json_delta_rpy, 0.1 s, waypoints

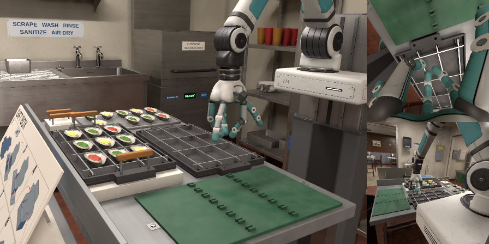R 546 50 97, -1 5 -100, 20 -98 -5, 16, tips 0 -14 146, 111 -36 129, 10 14 146, -11 14 146, -111 -36 130. Base. Camera 1217 712 377, -59 -76 -26, -80 60 3

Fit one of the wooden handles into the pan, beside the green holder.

{"arm": {"position": {"x": 1.5, "y": -0.3, "z": 18.2}, "rotation": {"roll": -1.3, "pitch": -0.4, "yaw": 34.2}, "thumb": {"thumb_x": 0.0, "thumb_y": 0.6, "thumb_z": -0.6}, "index": {"index_x": 0.4, "index_y": -0.2, "index_z": -0.4}, "middle": {"middle_x": -0.1, "middle_y": 0.4, "middle_z": 0.0}, "ring": {"ring_x": 1.2, "ring_y": -1.2, "ring_z": 0.5}, "little": {"little_x": -0.8, "little_y": -0.2, "little_z": -0.8}}}
